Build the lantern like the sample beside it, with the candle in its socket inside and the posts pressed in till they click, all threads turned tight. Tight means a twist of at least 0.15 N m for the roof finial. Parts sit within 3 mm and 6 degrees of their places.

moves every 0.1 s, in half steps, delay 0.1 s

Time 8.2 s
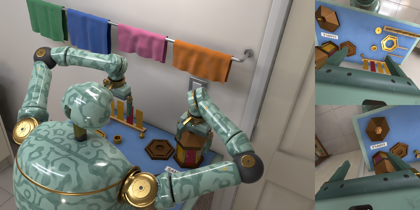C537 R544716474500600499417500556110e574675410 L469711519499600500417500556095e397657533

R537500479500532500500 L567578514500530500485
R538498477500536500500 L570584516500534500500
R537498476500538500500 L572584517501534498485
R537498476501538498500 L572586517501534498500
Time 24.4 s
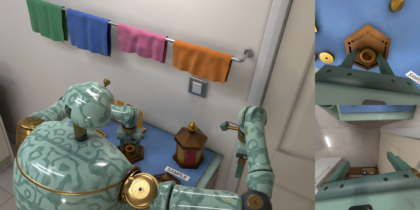C537 R584715450500600500534500594110e574684383 L479773522499600500598501483060e409719539

L465452556500512500497
L452458576500516500500
L444466588500518500500
L443470589500518500500
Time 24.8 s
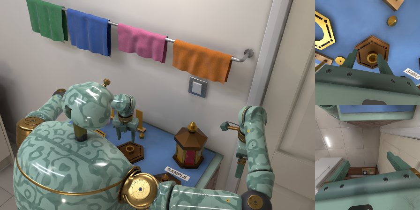C537 R584715450500600500534500594110e574684383 L473763533500600500597500475057e401713542

L442472591500518500500
L443472589500518500500
L443472589500518500496
L442472591502518501500
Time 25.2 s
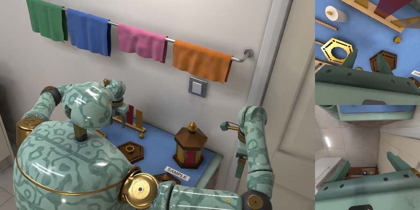C537 R584715450500600500534500594110e574684383 L461758552500600499593500462057e390710542

L443474589502518501500
L446482584500518500500
L453494574501516498500
L472508544503510499500
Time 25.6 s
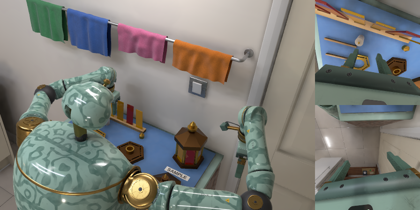C537 R584715450500600500534500594110e574684383 L450753571500600499587500450053e384708542

L490516515
L500514500
L501508498
L501504498
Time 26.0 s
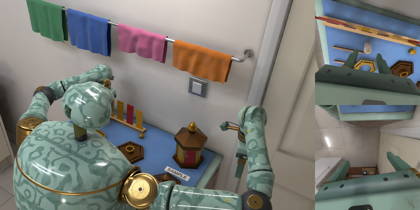C537 R584715450500600500534500594110e574684383 L446755577500600500585500447053e384710541

hold
hold
L501522498
L499546497
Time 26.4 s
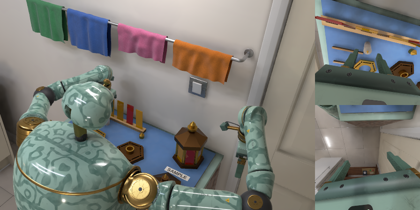C537 R584715450500600500534500594110e574684383 L446755577500600500585500447053e384710541

L498558499
L498554499
L501536498
L501516498
